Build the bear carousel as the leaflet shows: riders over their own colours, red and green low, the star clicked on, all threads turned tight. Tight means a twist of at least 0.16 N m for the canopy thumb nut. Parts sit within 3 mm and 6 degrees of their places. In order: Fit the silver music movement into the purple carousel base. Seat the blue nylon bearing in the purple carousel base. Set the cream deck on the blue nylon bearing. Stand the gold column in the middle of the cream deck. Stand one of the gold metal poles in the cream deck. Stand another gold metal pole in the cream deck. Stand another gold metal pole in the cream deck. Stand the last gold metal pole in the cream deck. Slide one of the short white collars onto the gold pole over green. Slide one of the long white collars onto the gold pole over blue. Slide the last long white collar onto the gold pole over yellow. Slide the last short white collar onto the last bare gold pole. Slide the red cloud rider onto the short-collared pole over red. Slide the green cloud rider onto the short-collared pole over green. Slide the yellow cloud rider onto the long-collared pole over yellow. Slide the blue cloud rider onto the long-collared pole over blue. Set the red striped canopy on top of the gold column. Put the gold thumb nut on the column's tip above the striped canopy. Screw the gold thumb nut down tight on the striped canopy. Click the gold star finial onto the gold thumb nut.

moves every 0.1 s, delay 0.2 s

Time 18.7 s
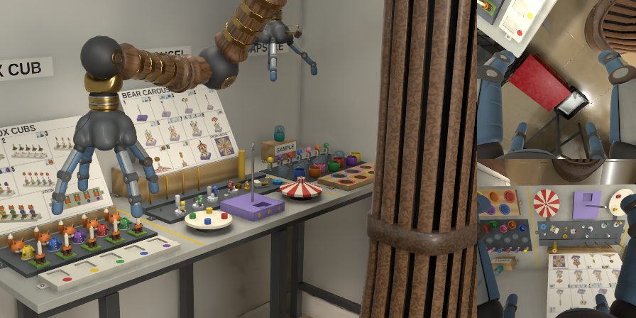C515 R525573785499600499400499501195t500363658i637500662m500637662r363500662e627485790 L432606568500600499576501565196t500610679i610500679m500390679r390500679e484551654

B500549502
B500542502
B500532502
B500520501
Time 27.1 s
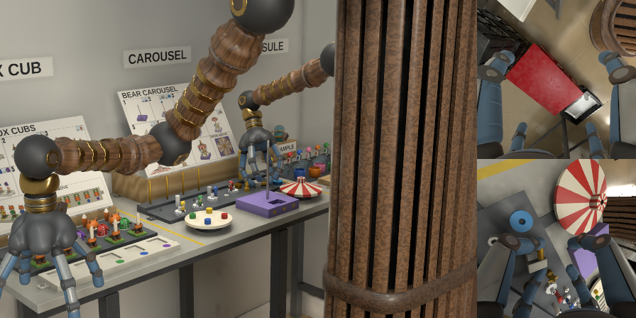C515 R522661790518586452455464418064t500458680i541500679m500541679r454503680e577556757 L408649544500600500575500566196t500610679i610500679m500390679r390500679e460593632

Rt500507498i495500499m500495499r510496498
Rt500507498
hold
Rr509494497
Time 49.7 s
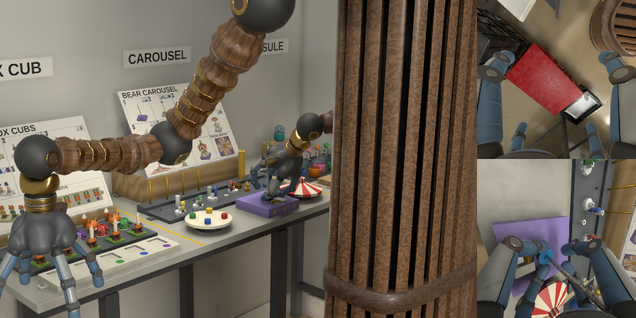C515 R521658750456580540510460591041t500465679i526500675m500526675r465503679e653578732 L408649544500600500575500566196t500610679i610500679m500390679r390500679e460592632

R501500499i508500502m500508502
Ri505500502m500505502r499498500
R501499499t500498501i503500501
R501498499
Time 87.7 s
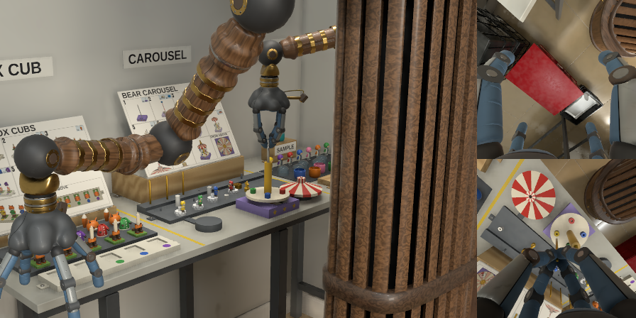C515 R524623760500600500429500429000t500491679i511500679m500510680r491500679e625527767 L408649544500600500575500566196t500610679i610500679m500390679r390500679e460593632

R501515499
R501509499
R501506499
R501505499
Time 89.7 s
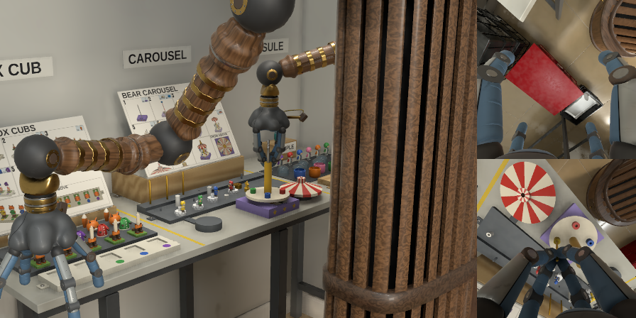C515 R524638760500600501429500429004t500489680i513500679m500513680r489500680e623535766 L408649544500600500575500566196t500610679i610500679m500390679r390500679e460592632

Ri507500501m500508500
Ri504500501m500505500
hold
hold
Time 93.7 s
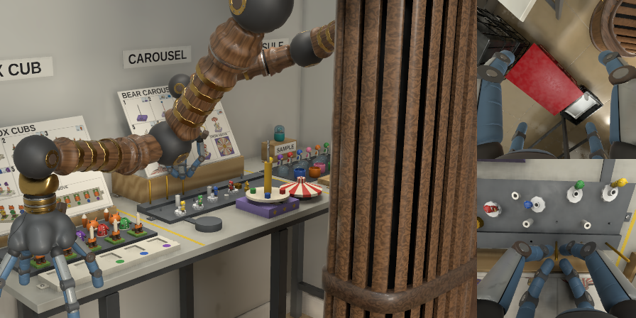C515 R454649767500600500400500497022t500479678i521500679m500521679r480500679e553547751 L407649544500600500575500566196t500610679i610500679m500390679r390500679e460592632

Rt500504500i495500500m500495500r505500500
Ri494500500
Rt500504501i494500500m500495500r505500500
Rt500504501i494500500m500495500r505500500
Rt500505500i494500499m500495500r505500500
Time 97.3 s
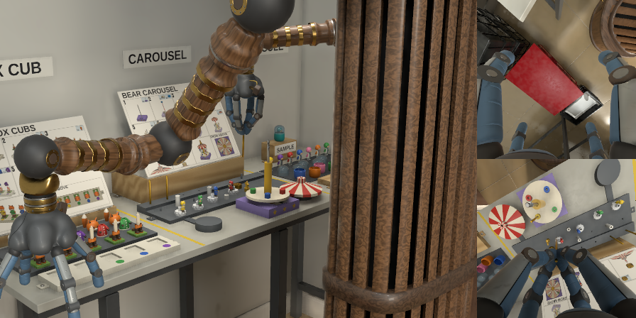C515 R506612766499600501410499544000t500490679i509499679m500510679r490500679e609531768 L408649544500600500575500566196t500610679i610500679m500390679r390500679e460593632

R545497473499513499500e539504492
R540506472499513499500e534510490
R531517476499511499500e525514490
R521525481499509499500
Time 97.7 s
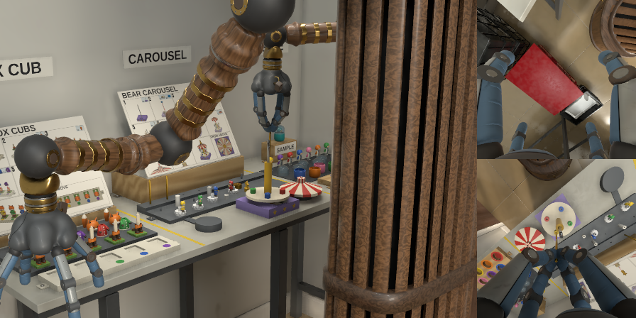C515 R527609755499600501421498562000t500490679i509499679m500510679r490500679e630531766 L408649544500600500575500566196t500610679i610500679m500390679r390500679e460593632

R511526488499506499500
R505523494499503500500
R502513498
hold
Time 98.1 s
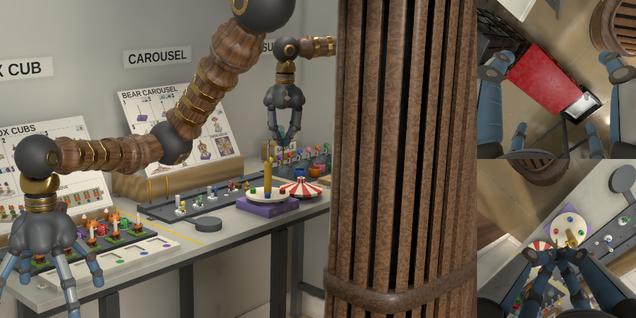C515 R535619748499600500429500571000t500490679i509499679m500510679r490500679e638538761 L408649544500600500575500566196t500610679i610500679m500390679r390500679e460593632

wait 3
R500499499
hold
R500500498
hold
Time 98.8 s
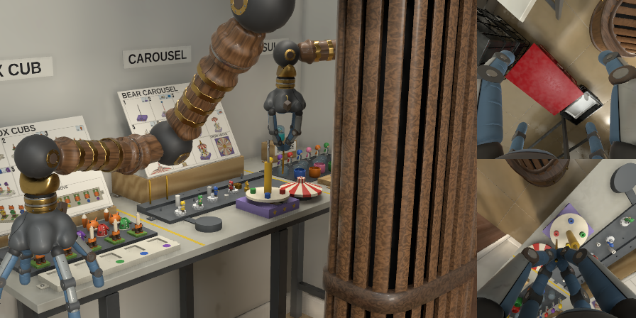C515 R535621748499600500429500571000t500490679i509499679m500510679r490500679e639540760 L408649544500600500575500566196t500610679i610500679m500390679r390500679e460593632

R500499499
hold
R500504499
R501514499501500499500
R501521499
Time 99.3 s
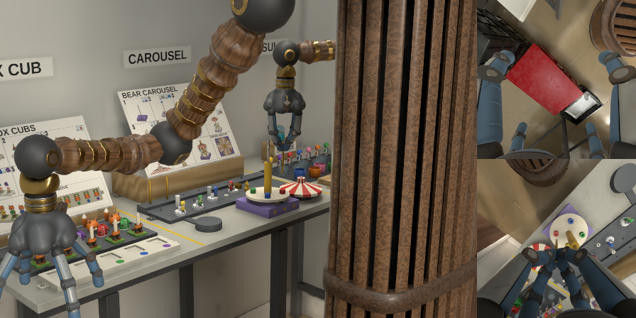C515 R535621748499600500429500571000t500490679i509499679m500510679r490500679e639540760 L408649544500600500575500566196t500610679i610500679m500390679r390500679e460593632

R500522499501500499500
R500519498e493506500
R500512499e495504500
R501507500e497502500
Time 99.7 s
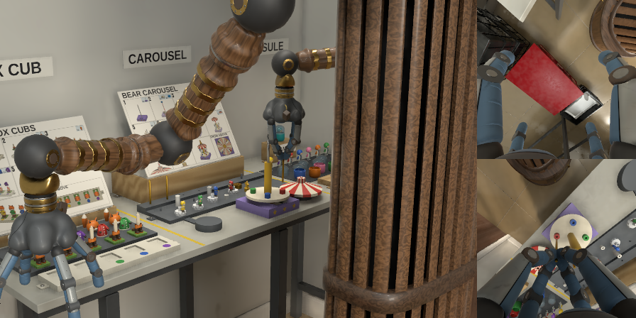C515 R535630748501600500429500571000t500490679i509499679m500510679r490500679e637545760 L408649544500600500575500566196t500610679i610500679m500390679r390500679e460593632

R501505499e498502500
R501504499e498503499
R501504499e498504499
R501503499i483500489m499483489r520500487e497504499
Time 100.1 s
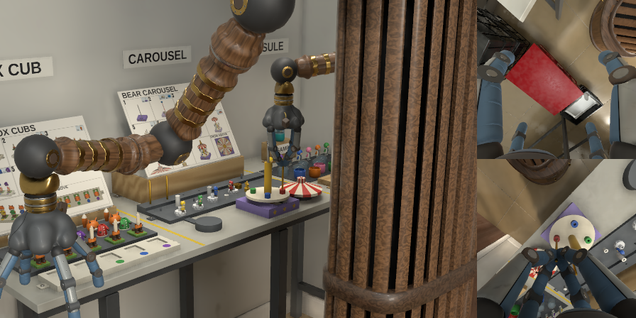C515 R535634748501600501429500571000t500490679i509499679m500510679r490500679e636546760 L408649544500600500575500566196t500610679i610500679m500390679r390500679e460593632

hold
hold
R500499499
hold
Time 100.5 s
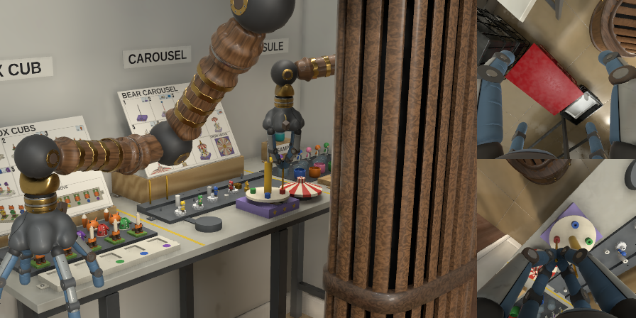C515 R535636748501600501429500571000t500490679i509499679m500510679r490500679e636547759 L408649544500600500575500566196t500610679i610500679m500390679r390500679e460593632

R500501499
R501505499499500499500
R501506499t500506496i491500495m499491495r510500494
Rt500501500i499500500m500499500r501500500
Rt500499500i501500500m500501500r499500500
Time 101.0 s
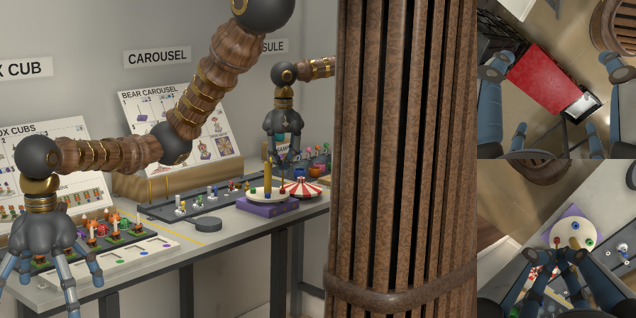C515 R535637748502600500429501571000t500490679i509500679m500510679r490500679e636547759 L408649544500600500575500566196t500610679i610500679m500390679r390500679e460593632

Rt500498500i502500500m500502500r499500500
Rt500498499i502500499m500502499r498500499
Rt500497499i503500499m500503499r498500499
Rt500492499i509500499m500508499r491500499
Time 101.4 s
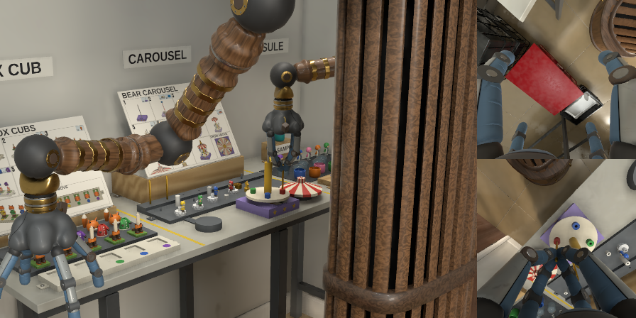C515 R535638748502600500429501571005t500488679i512499680m500512679r488500679e636548759 L408649544500600500575500566196t500610679i610500679m500390679r390500679e460593632

Rt500492500m500508500r492500500
hold
hold
hold
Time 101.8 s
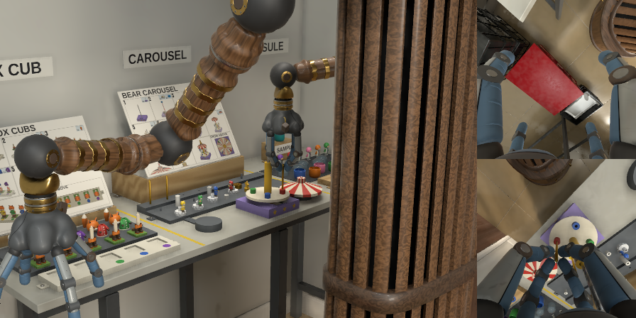C515 R535638748502600500429501571019t500480678i519499678m500519678r481500678e636548759 L408649544500600500575500566196t500610679i610500679m500390679r390500679e460593632

hold
hold
R501487499
R500474499500499500500
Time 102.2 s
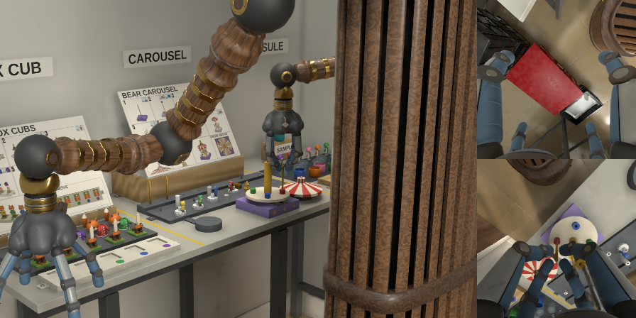C515 R535638748502600500429501571022t500479679i521499678m500521679r479500679e636548759 L408649544500600500575500566196t500610679i610500679m500390679r390500679e460593632

R500462499500497500500e499478508
R498455499500495500500
R493456500500493500500
R487463500500491500500
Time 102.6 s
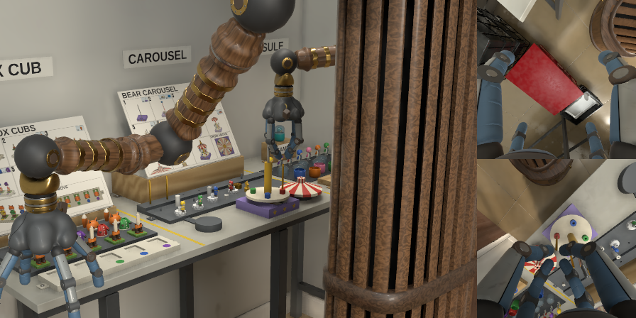C515 R535625748501600500427501569022t500479679i521499678m500521679r479500679e636542761 L408649544500600500575500566196t500610679i610500679m500390679r390500679e460593632

R476475501499491500500
R465487501499491500500e461491511
R456498502500490500500e452496510
R450505504501489500500e448499508
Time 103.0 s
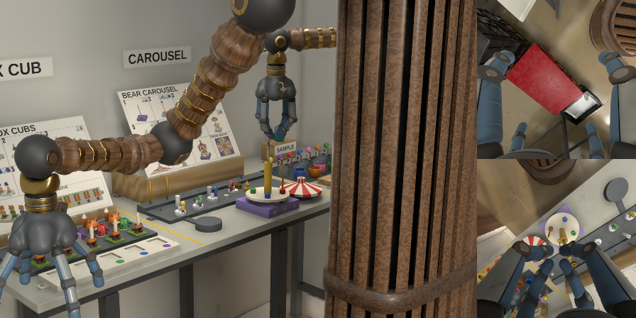C515 R527611749501600500419501559022t500479679i521499678m500521679r479500679e631534765 L408649544500600500575500566196t500610679i610500679m500390679r390500679e460593632

R449510503500488500500
R449513503500488501500
R450515503501489501500
R450516503501489501500e448506495
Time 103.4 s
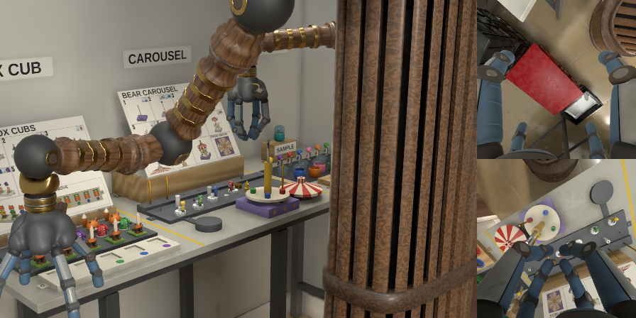C515 R504614750502600499410502544022t500479679i521499678m500521679r479500679e608533768 L407649544500600500575500566196t500610679i610500679m500390679r390500679e460593632

R450517503501488501500e449504493
R451517503501488502500e450506490
R451518503501488502500e451507487
R451518504501488502500e450507484
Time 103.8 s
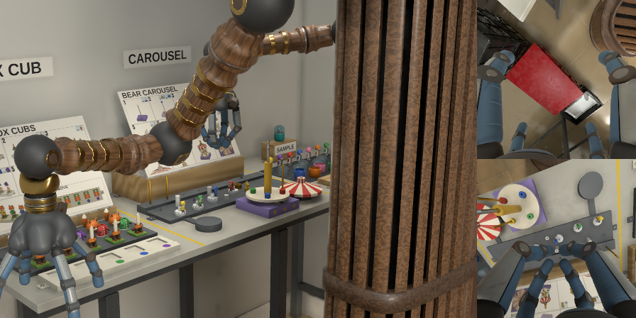C515 R485621752502600500404502529022t500479679i521499678m500521679r479500679e586535766 L408649544500600500575500566196t500610679i610500679m500390679r390500679e460593632

R451518504501488502500e450507481
R452519504501489501500e450507477
R455520503501489501500e451509474
R460519503501490502500e456508474
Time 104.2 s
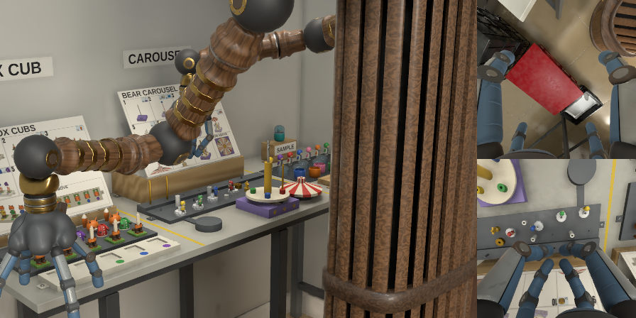C515 R459630754502600500400502509022t500479679i521499678m500521679r479500679e564538759 L407649544500600500575500566196t500610679i610500679m500390679r390500679e460592632

R471517503501494502500
R484515502
R495509501
R501503501
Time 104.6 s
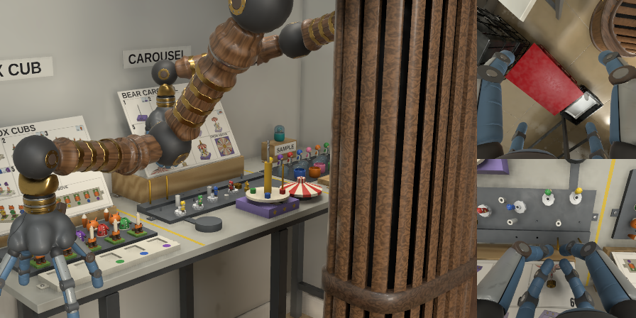C515 R443638755502600499400502497022t500479679i521500678m500521679r479500679e545541749 L407649544500600500575500566196t500610679i610500679m500390679r390500679e460592632

hold
hold
R501499500
hold
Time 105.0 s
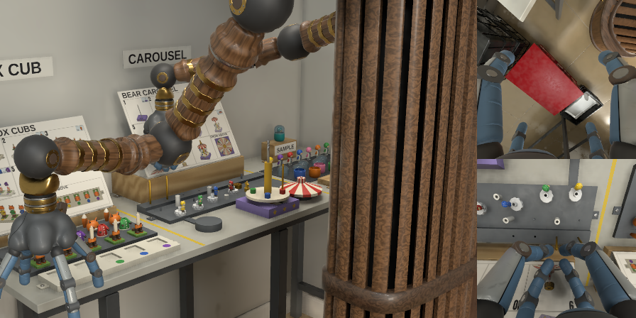C515 R442640755501600500400501497022t500479679i521499678m500521679r479500679e543542747 L408649544500600500575500566196t500610679i610500679m500390679r390500679e460592632

R501503500
R502511500500499501500
R502517499
R501519499
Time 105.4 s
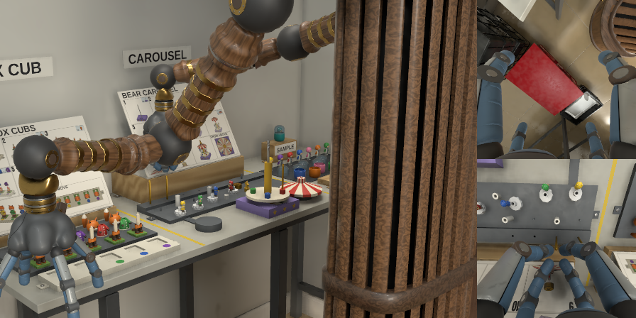C515 R442640755500600500400500497022t500479679i521499678m500521679r479500679e543542747 L407649544500600500575500566196t500610679i610500679m500390679r390500679e460592632

R501516499
R501510500
R502504500
R502501499
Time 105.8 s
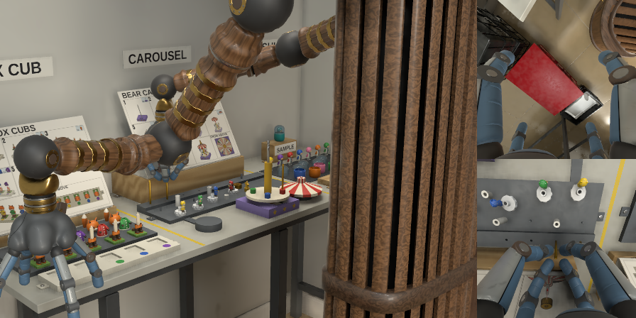C515 R442649755500600500400500497022t500479679i521499678m500521679r479500679e542547744 L407649544500600500575500566196t500610679i610500679m500390679r390500679e460592632

hold
hold
Rt500504500i496501500m500495500r505500500
hold
Rt500504500i496500500r505500500
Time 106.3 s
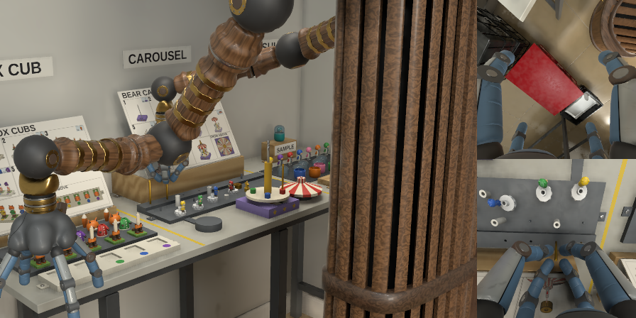C515 R442650755500600500400500497022t500479679i521499678m500521679r479500679e542548744 L407649544500600500575500566196t500610679i610500679m500390679r390500679e460592632

Rt500504500i495500500m500495500r505500500
Rt500504500m500495500r505500500
Rt500504500i495500500m500495500r505500500
Rt500505500i495500500m500494500r506500500
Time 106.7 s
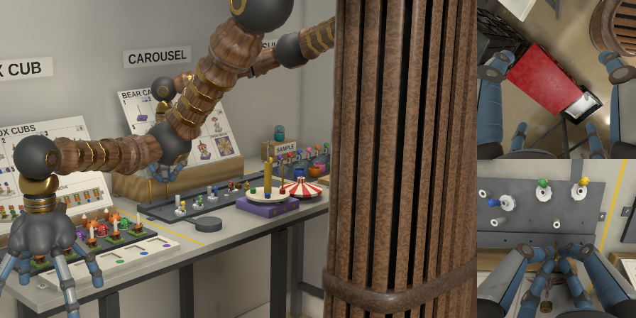C515 R442650755500600500400500497013t500484679i517500679m500516679r484500679e542548744 L407649544500600500575500566196t500610679i610500679m500390679r390500679e460592632

Rt500505500i495500500m500494500r506500500
Rt500505500i494500500m500493499r507500499
Rt500501499i497500499m500496498r503500498
Rt500505496i491500494m500490494r510500494
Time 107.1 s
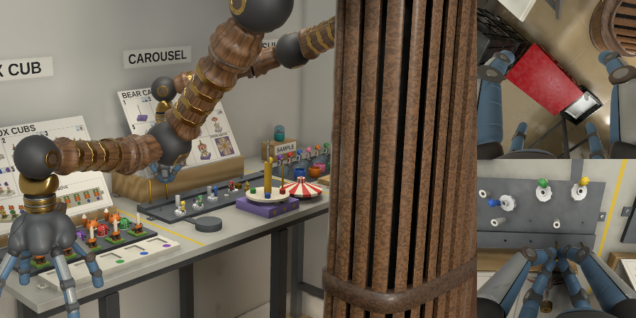C515 R442650755500600500400500497004t500488679i512500680m500511680r489500680e542548744 L407649544500600500575500566196t500610679i610500679m500390679r390500679e460592632

Rt500510493i485500489m500484489r516500489
Rt500513492i481500487m500480487r520500487
Ri482500489m500482488
Rr518500489
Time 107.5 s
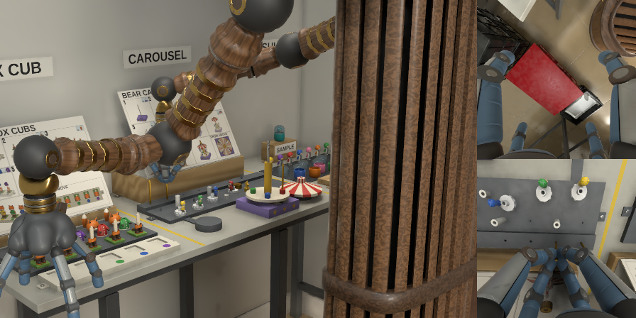C515 R442650755500600500400500497001t500489679i511500679m500509679r490500680e542548744 L407649544500600500575500566196t500610679i610500679m500390679r390500679e460592632

hold
hold
hold
R502499500
hold
R503499500
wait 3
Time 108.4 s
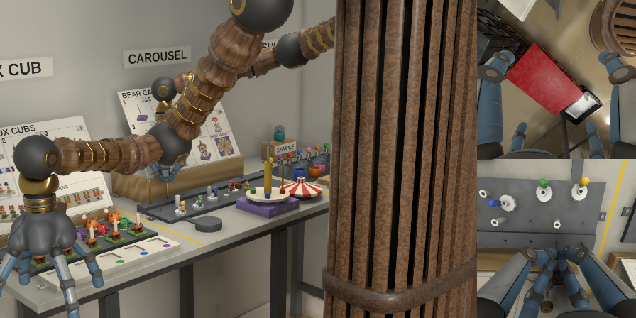C515 R442650755500600500400500497000t500489679i511500679m500509679r491500679e542548744 L407649544500600500575500566196t500610679i610500679m500390679r390500679e460592632

R501487500e497492502
R502475499e499487506
R508470499e507485511
R516473497500498500500e514488514
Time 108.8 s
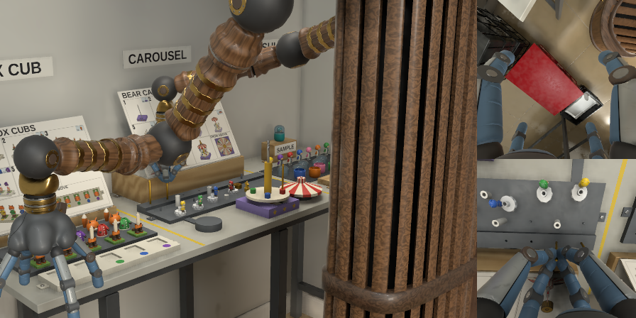C515 R442648755500600500400500497000t500489679i511500679m500509679r491500679e542546745 L407649544500600500575500566196t500610679i610500679m500390679r390500679e460593632

R528476494500493500500
R538477492499489499500
R546479491499487499500
R550480489499486499500e543490521
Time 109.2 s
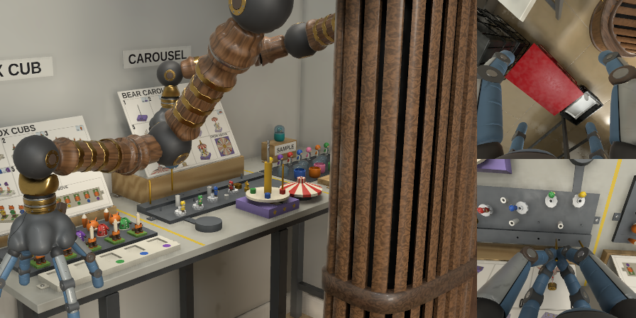C515 R449636753499600501400499492000t500489678i511500679m500509679r491500679e551540753 L407649544500600500575500566196t500610679i610500679m500390679r390500679e460593632

R552481488499486499500e543488519
R552482488499486499500e542489516
R552483489499485499500e541491513
R552484489499485498500e541489511
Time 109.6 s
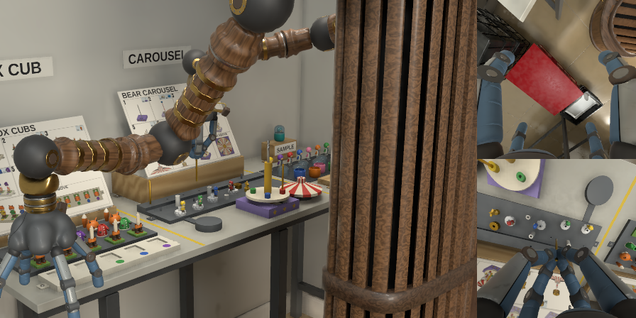C515 R469627749499600501404499472000t500489678i511500679m500509679r491500679e572536763 L407649544500600500575500566196t500610679i610500679m500390679r390500679e460592632

R552486489499486498500e541488509
R553487488499486499500e542490506
R553489488499485499500e543490504
R553491488499485499500i482499489m500483490r518499489e542489502
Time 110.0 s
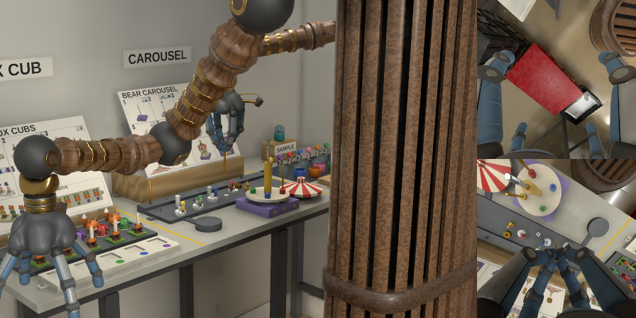C515 R492621744499600501413500451000t500489678i511500679m500509679r491500679e592531768 L408649544500600500575500566196t500610679i610500679m500390679r390500679e460593632

R549497489499487498500
R542503491500489498500
R528509493500493499500
R516513496499497499500
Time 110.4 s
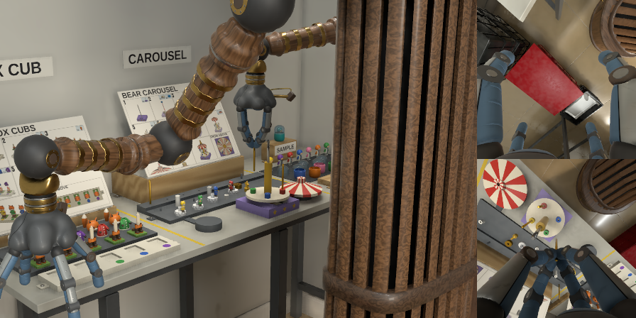C515 R514617739499600501425500434000t500489678i511500679m500509679r491500679e612526769 L408649544500600500575500566196t500610679i610500679m500390679r390500679e460592632

R507509498
hold
R501499499
hold
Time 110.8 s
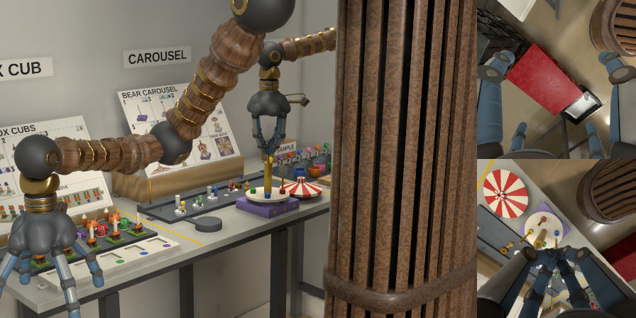C515 R523622737500600500430500429000t500489679i511500679m500509679r491500679e619528768 L408649544500600500575500566196t500610679i610500679m500390679r390500679e460592632

R501501499
R501509499
R500518499500500501500
R500522499500500502500
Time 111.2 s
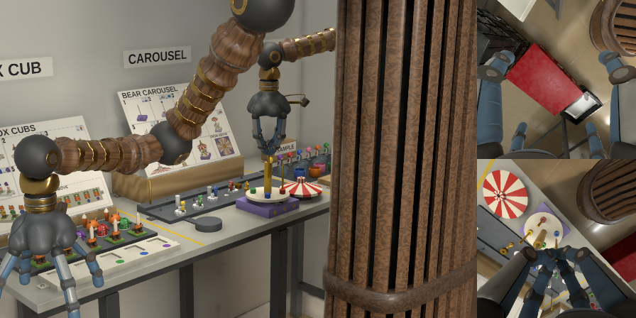C515 R523622737501600500430500429000t500489679i511500679m500509679r491500679e619528768 L408649544500600500575500566196t500610679i610500679m500390679r390500679e460592632

R501522499e501511498
R501515499500500501500
R501509499
R501506499t500513492m501483490
